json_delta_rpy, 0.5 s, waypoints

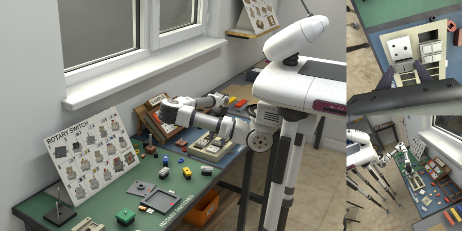R 508 -256 75, 0 0 -100, 100 -7 0, 54. Base. Camera -72 1303 971, 43 -80 -42, -88 -48 3

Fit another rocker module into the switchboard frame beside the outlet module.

{"arm": {"position": {"x": -0.2, "y": 0.2, "z": -23.8}, "grip": 0.40}, "base": {"forward": -0.2, "left": 0.0, "turn_left": 0.0}}
